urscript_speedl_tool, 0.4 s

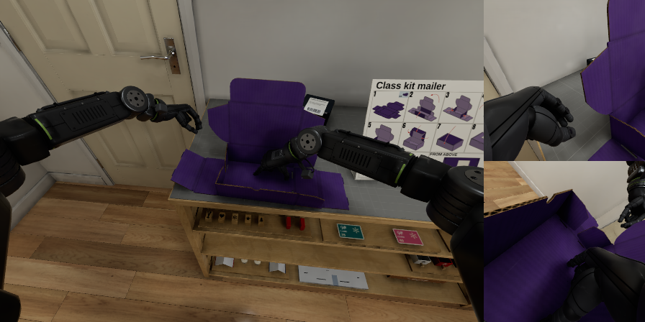R 93 519 435, 5 99 14, -98 2 20, 61, tips 14 -10 102, 13 91 103, 5 36 62, -8 33 56, -18 32 50. L -144 410 539, 52 85 -9, -36 12 -93, 6, tips 12 -30 105, 19 -49 105, 5 -49 106, -8 -34 55, -18 -33 50. Base. Head 6 46. Camera 529, 0 72 69, 100 0 0

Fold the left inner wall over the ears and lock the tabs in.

speedl(in_tool([0.001, 0.001, 0.000, 0.00, 0.00, 0.00]), a=5) # right
rq_move(111) # right
set_thumb([0.000, 0.000, 0.000]) # right
set_index([0.000, 0.000, 0.000]) # right
set_middle([0.000, 0.000, 0.000]) # right
set_ring([0.000, 0.000, 0.000]) # right
set_little([0.000, 0.000, 0.000]) # right
speedl(in_tool([-0.105, 0.194, -0.019, -0.16, 0.04, 0.03]), a=5) # left
rq_move(181) # left
set_thumb([0.000, 0.013, 0.000]) # left
set_index([0.000, -0.015, 0.000]) # left
set_middle([0.000, -0.015, 0.000]) # left
set_ring([0.000, 0.000, 0.000]) # left
set_little([0.000, 0.000, 0.000]) # left
set_base([0.000, 0.000, 0.000])
set_head([0.00, 0.00])
